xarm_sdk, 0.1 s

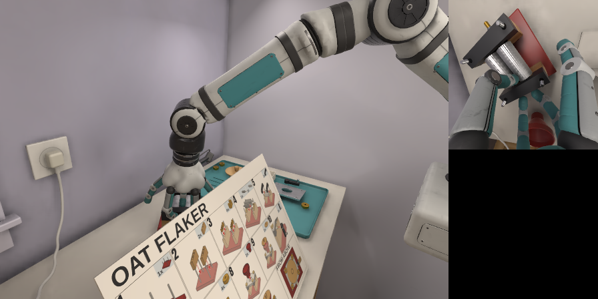R 601 390 884, 16 -3 -99, -72 68 -14, 33, tips 0 -27 147, 89 -29 145, 14 19 147, -14 19 146, -90 -30 144. Base. Camera 166 722 1259, 62 -70 -36, -73 -68 4
arm.set_servo_cartesian([601.5, 389.6, 884.4, -172.2, 5.3, -132.5])
arm.set_gripper_position(179)
arm.move_thumb(0.0, -26.8, 146.6)
arm.move_index(88.9, -28.8, 145.3)
arm.move_middle(14.0, 19.2, 146.9)
arm.move_ring(-13.8, 18.8, 146.2)
arm.move_little(-89.7, -29.5, 144.5)
base.move(0.0, 0.0, 0.0)

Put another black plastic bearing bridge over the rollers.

arm.set_servo_cartesian([599.9, 390.1, 897.4, -172.2, 5.3, -132.6])
arm.set_gripper_position(174)
arm.move_thumb(0.0, -26.4, 145.9)
arm.move_index(89.4, -28.6, 144.5)
arm.move_middle(13.9, 19.1, 147.0)
arm.move_ring(-13.4, 18.5, 146.1)
arm.move_little(-89.3, -29.5, 144.7)
base.move(0.1, 0.0, 0.0)
